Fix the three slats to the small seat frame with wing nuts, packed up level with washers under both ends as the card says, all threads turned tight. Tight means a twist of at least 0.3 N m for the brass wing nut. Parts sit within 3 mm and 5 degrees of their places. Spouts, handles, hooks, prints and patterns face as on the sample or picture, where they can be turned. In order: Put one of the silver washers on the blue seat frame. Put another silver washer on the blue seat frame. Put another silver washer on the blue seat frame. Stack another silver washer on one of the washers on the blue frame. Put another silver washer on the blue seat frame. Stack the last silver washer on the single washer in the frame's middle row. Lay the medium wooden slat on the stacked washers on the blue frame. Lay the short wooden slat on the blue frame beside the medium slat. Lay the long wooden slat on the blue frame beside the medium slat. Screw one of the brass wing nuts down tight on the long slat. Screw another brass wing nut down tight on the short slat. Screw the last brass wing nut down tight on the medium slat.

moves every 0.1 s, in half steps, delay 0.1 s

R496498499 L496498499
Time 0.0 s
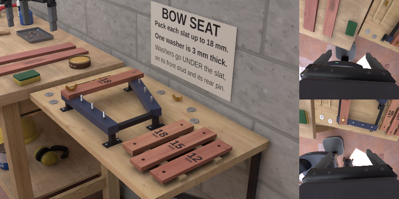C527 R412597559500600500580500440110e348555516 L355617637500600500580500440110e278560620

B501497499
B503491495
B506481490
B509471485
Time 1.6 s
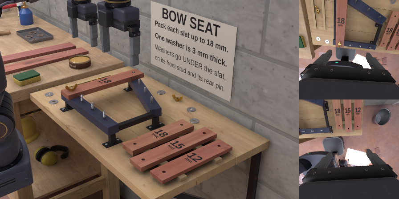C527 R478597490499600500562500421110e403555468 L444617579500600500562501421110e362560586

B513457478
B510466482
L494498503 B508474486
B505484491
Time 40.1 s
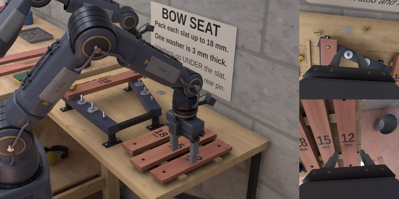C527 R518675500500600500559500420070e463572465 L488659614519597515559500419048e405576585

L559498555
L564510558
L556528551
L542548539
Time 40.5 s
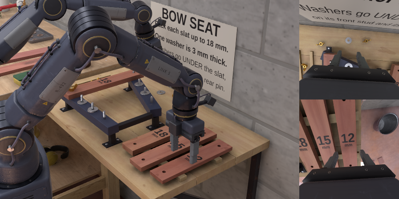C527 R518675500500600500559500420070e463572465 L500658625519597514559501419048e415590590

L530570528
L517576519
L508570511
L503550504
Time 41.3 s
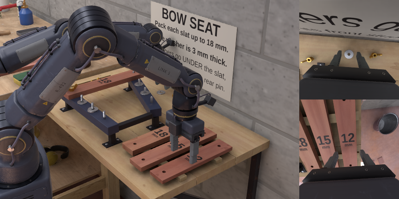C527 R518675500500600500559500420070e463572465 L508681632519597515559501419048e425613594

hold
hold
L496498498
L495498497
hold
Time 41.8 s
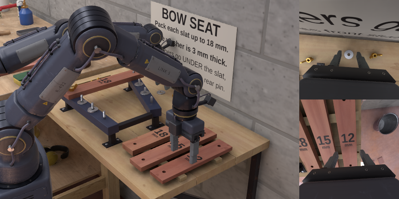C527 R518675500500600500559500420070e463572465 L508681632519597515559501419048e425613594

hold
hold
L497508501
L497518501
L497524501
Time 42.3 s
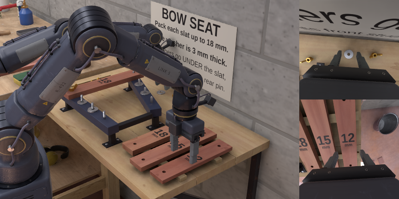C527 R518675500500600500559500420070e463572465 L508682632519597515559501419048e425613594

L497522501
L497514501
L497506501
L496502498
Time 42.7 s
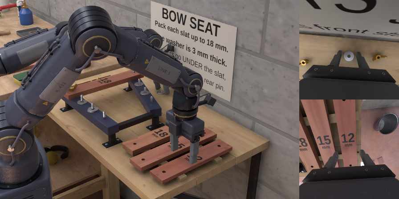C527 R518675500500600500559500420070e463572465 L508686632519597515559501419048e425615594

hold
hold
L496500498500500500483
hold
hold
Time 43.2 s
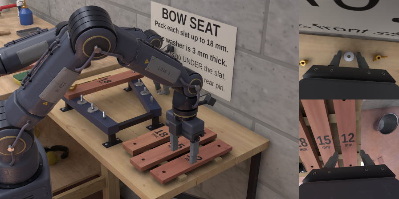C527 R518675500500600500559500420070e463572465 L508687632519597515559501419048e425615594

hold
L496500503500500500496
hold
hold
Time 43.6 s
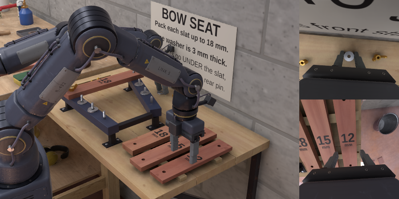C527 R518675500500600500559500420070e463572465 L508687632519597515559500419033e425615594

L496500500
hold
hold
L496486500
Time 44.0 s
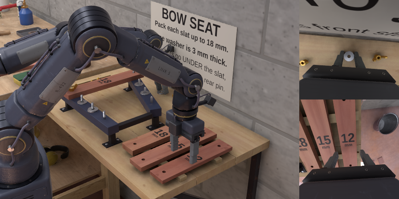C527 R518675500500600500559500420070e463572465 L508687632519597515559500419033e425615594

L495468497
L494440490
L490422481
L481418464
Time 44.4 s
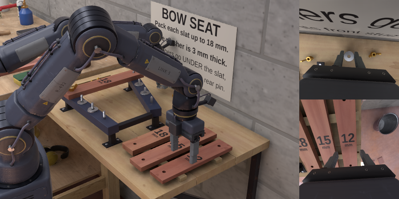C527 R518675500500600500559500420070e463572465 L508678631519597515559500419033e424611593

L474422447
L468440430
L463452418
L459464409
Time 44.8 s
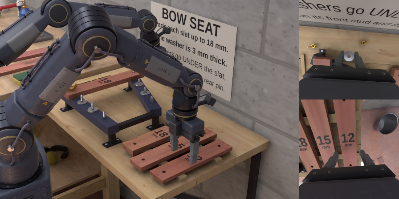C527 R518675500500600500559500420070e463572465 L502663618519597515559500419033e418593588

L459476409
L463488418
L469494435
L478496456
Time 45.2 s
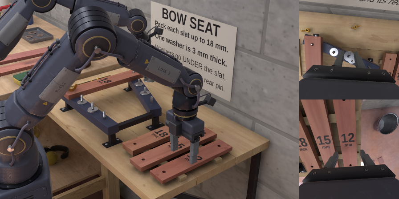C527 R518675500500600500559500420070e463572465 L494659599519597515559500420033e410578579

L487496474
L491498488
L495500497
hold
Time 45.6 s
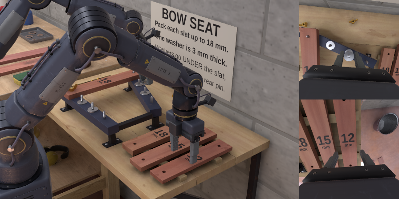C527 R518675500500600500559500420070e463572465 L492659594519597515559500420033e408575575

hold
L497498501
hold
R497502501 L497502501
R497512501 L497508501
R497522501 L497512501
R499526502 L497512501
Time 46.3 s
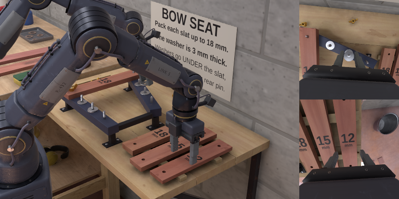C527 R518677500500600500559500420070e464573466 L492660594519597515559500420033e408575576

R497524501 L497512501
R497522501 L497512501
R497516501 L497512501
R498508499 L497514501
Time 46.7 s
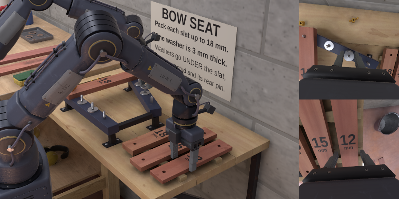C527 R518683500500600500559500420070e466575467 L492663594519597515559500420033e409576576

R498502499 L497516501
R497500501 L497516501
L496514500
L496508498
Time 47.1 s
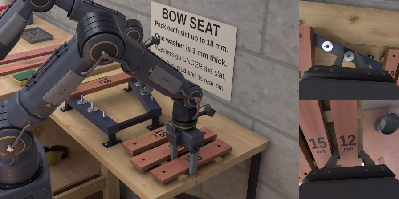C527 R518684500500600500559500420070e467576467 L492667594519597515559500420033e410577576

L498502499
hold
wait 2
R497498501500500500460 L497500501500500500512
R497498501500500500460
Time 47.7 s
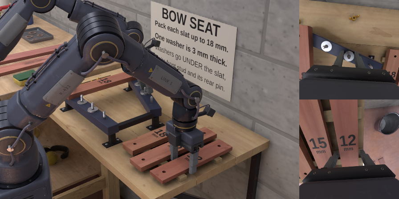C527 R518684500500600500559500420070e467576467 L492668594519597515559500420033e410577576

R497498501500500500460
hold
R498498499500500500460
R498498499500500500490
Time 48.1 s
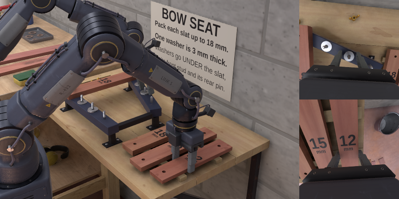C527 R518684500500600500559500420057e467576467 L492668594519597515559501420045e411577576

R497490501500500500490 L496490500
R497478501500500500490 L496478500
R493454508 L494462503500498500516
R484430516 L487448511500492500500
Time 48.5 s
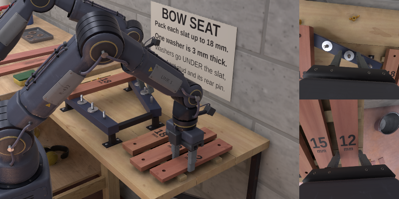C527 R518682500500600500559500420057e466575467 L492666594519597515559501420045e410577576

R470420534 L469450531497480501500
R455424553 L447468555496464503500
R445438568 L433486573495452504500
R439452574 L428496577493444505500
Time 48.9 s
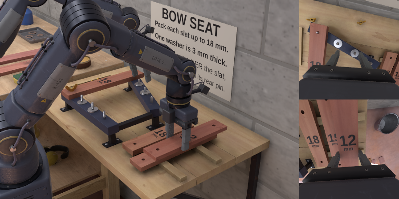C527 R512667507500600500559500420057e458568467 L486657601516597516571500430061e404572577

R437464577 L425500578493440505500
R432472582 L423500579493436505500
R432478583 L423498579492432502500
R430484582e499498531 L424500579490430501500
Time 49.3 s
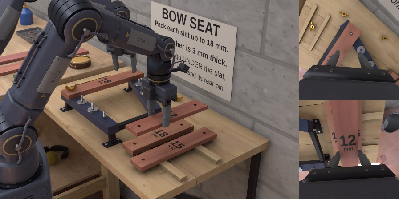C527 R499659524500600500559500419057e453564471 L470657618505599515595500468061e399570581

R430490582e501502535 L426502576490432501500
R432492583 L427506574491434500500
R431492585 L426514576492432498500
R432496583 L430524573492434498500
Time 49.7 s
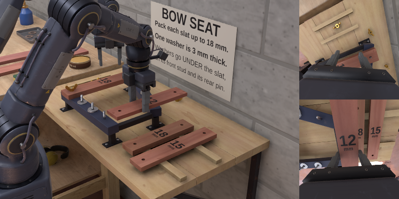C527 R484656542500600500559500420057e452564479 L454657635498600509598500519061e396570588

R432498583 L436540567493440496500
R433498580 L447556555494446494500
R437500573 L458564543496454495500
R449502559 L477562526496468498500
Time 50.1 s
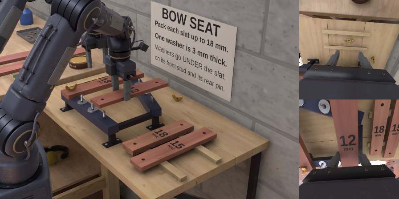C527 R469656561500600500559500420057e451565492 L441666650499600502578500562061e394573596

R464506540 L488552509498482499500
R480510521 L495534502
R491510509 L499516497
hold
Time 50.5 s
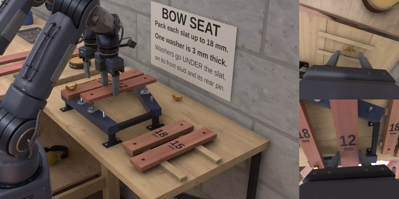C527 R461658571500600500559500420057e450567500 L437678653500600500568500574061e397578600

L499500497
hold
hold
hold
L499498497500498500500
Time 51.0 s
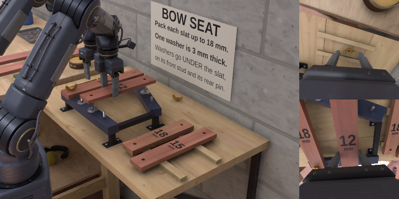C527 R461659571500600500559500420057e450567501 L437679653500600500568500573061e397578600

R500498496 L501498498
hold
R502498496 L501498498
hold
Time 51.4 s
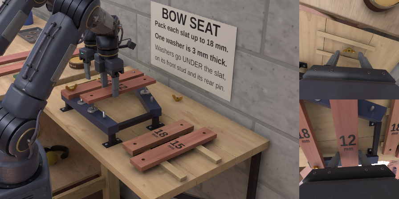C527 R461659571500600500559500420057e450567500 L438679653500600500567500574061e397578600

L499498497
R498500499
R498506499501500498500
R497510496
R497512496
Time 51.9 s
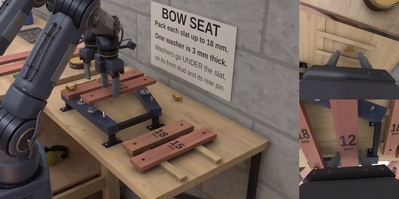C527 R461660571500600500559500420057e450567501 L438679653500600500567500574061e397578600

R499512497
R501510498
R499510497
R499512497
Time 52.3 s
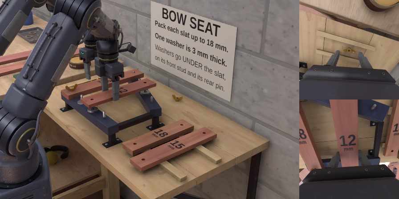C527 R461663571500600500559500420057e451568502 L438679653500600500567500574061e397578600

R499516497
R498516499
R498516499
R499512497
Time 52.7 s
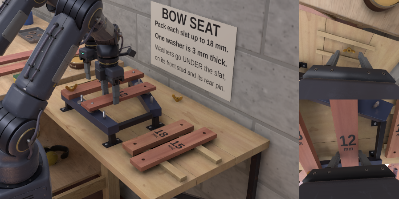C527 R461666571500600500559500420057e451569503 L438679653500600500567500574061e397578600

R499506497
hold
hold
hold
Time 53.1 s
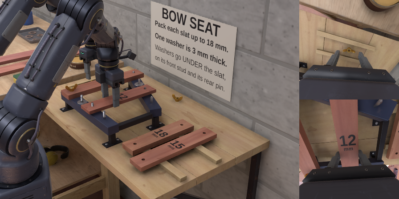C527 R461668571500600500559500420057e452570504 L438679653500600500567500574061e397578600

hold
R499498497501500498510
R499498497501500498505
hold
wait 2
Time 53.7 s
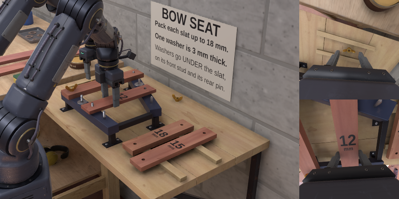C527 R461668571501600500559500420065e452569503 L438679653500600500567500574061e397578600

hold
R498492499
R498480499
R505466491500500500509
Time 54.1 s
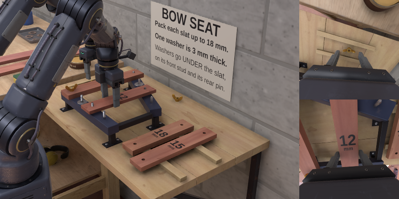C527 R461668571501600500559500420062e451569503 L438679653500600500567500574061e397578600

R515456481
R532460463
R553474440e515492447
R565490426
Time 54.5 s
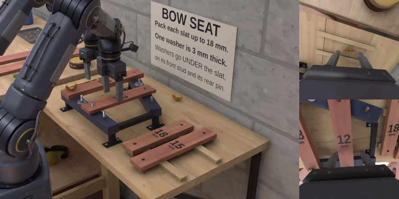C527 R465660567501600500559500420071e451566497 L438679653500600500567500574061e397578600

R569498419
R567506423499500502500
R568512421
R566522425
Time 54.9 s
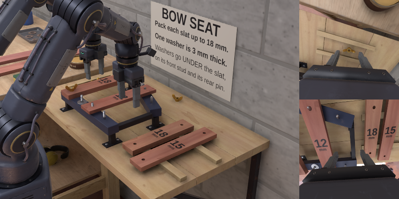C527 R480659551500600500559500420071e454565485 L438679653500600500567500574061e397578600

R561534431
R550544443
R533550461
R516544479
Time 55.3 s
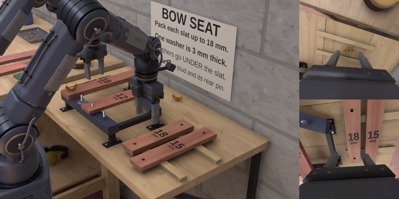C527 R493666536500600500559500420071e457567479 L438679653500600500567500574061e397578600

R505532491 L498498499
R501516498
R498506499
hold
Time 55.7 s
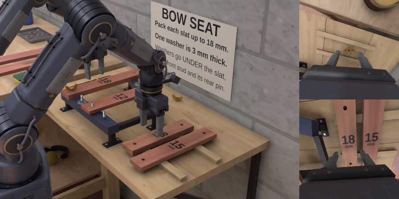C527 R495674533500600500560500420071e460570479 L438679653500600500567500574061e397578600

hold
hold
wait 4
R500510500
R500524500
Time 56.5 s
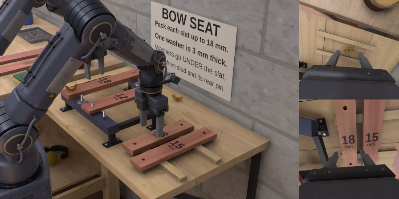C527 R495674533500600500559500420071e460570480 L438679653500600500567500574061e397578600

R501530498
R498530499
R498528499
R498524499
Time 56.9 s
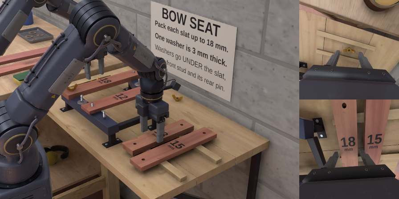C527 R496680533500600500559500420071e463572482 L438679653500600500567500574061e397578600

R498516499
R498508499
hold
hold
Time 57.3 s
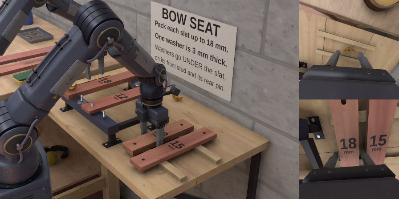C527 R496684534500600500559500420071e464573483 L438679653500600500567500574061e397578600

R498498499500500500460
R498498499500500500460
R500498500500500500460
hold
R498500499500500500460
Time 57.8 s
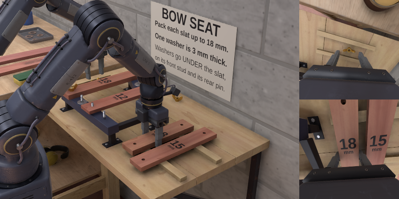C527 R496684534500600500559500420057e465574483 L438679653500600500567500574061e397578600

R498500499500500500490
R498500499500500500490
R498500499500500500490
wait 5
R498488499
R498472499
R496446503
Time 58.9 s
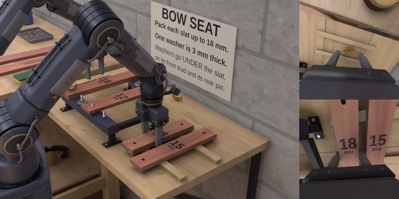C527 R496683534500600499559500420057e464573483 L438679653500600500567500574061e397578600

R491424504
R481416514
R470418525
R455436537
